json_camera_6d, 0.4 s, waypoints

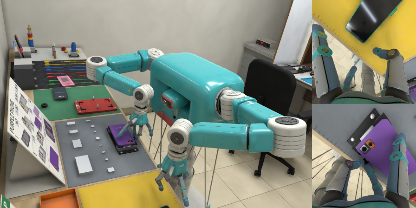R -92 145 1223, -18 89 43, -40 -46 79, 4, tips 0 -8 123, 86 0 117, 0 9 123, -76 0 122. L 51 275 908, -11 88 46, -89 11 -44, 57, tips 0 35 123, 96 0 108, 0 -35 123, -92 0 112. Base. Camera 740, 11 -88 -46
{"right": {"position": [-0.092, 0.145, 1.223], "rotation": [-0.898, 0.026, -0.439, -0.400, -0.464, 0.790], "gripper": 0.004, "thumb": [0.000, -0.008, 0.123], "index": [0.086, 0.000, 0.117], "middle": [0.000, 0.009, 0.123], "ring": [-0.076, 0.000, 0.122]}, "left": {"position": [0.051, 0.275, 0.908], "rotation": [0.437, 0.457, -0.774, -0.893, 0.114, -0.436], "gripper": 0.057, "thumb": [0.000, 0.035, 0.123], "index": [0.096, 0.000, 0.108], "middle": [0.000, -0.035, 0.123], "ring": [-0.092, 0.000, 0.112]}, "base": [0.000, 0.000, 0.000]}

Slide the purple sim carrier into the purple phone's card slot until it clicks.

{"right": {"position": [-0.092, 0.145, 1.223], "rotation": [-0.899, 0.025, -0.438, -0.399, -0.465, 0.791], "gripper": 0.020, "thumb": [0.000, -0.017, 0.123], "index": [0.097, 0.000, 0.109], "middle": [0.000, 0.017, 0.123], "ring": [-0.096, 0.000, 0.109]}, "left": {"position": [0.051, 0.275, 0.908], "rotation": [0.437, 0.457, -0.775, -0.893, 0.114, -0.436], "gripper": 0.058, "thumb": [0.000, 0.035, 0.123], "index": [0.097, 0.000, 0.109], "middle": [0.000, -0.035, 0.123], "ring": [-0.096, 0.000, 0.108]}, "base": [0.000, 0.000, 0.000]}
